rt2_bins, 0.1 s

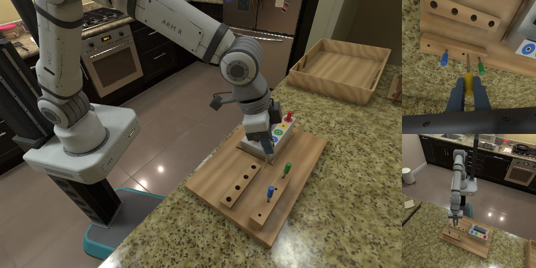R 698 -22 218, 36 0 -93, 1 100 0, 12. Camera 665 -398 601, -25 68 -69, 96 29 -7

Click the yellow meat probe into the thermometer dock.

0 132 147 128 128 129 135 255
